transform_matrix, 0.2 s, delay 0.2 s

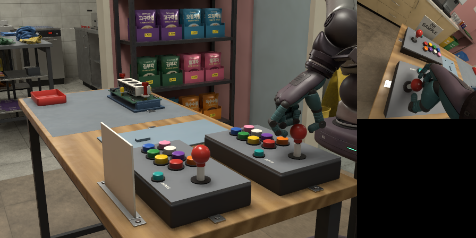R 496 263 89, -12 2 -99, 96 -25 -12, 28, tips 16 18 107, 16 77 108, 7 44 70, -10 40 62, -22 39 56. Camera 1038 922 363, -36 -89 -28, -92 38 -1
matrix: 0.255 0.960 -0.119 0.496 0.967 -0.254 0.020 0.263 -0.011 -0.121 -0.993 0.089; gripper: 0.028; thumb: 0.016 0.018 0.107; index: 0.016 0.077 0.108; middle: 0.007 0.044 0.070; ring: -0.010 0.040 0.062; little: -0.022 0.039 0.056

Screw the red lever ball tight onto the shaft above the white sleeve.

matrix: -0.687 0.708 -0.162 0.499 0.727 0.668 -0.160 0.263 -0.005 -0.228 -0.974 0.090; gripper: 0.027; index: 0.016 0.076 0.108; middle: 0.007 0.044 0.074; ring: -0.010 0.040 0.065; little: -0.022 0.040 0.058
